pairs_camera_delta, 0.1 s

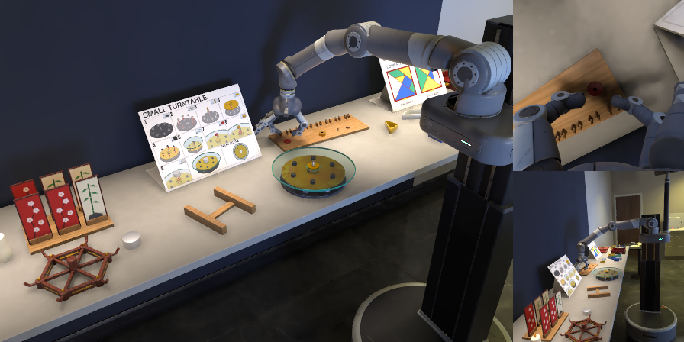R 122 -152 1998, 0 85 53, -99 -9 13, 40, tips 0 -33 158, 30 124 157, 0 30 160, -30 125 157. Base. Camera 972, -4 -85 -53

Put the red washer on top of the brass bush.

position x=+2 y=+12 z=+5 grip=-1 thumb thumb_x=+0 thumb_y=+0 thumb_z=+0 index index_x=+0 index_y=+0 index_z=+0 middle middle_x=+0 middle_y=+0 middle_z=+0 ring ring_x=+0 ring_y=+0 ring_z=+0 | base forward=+0 left=+0 turn_left=+0.0
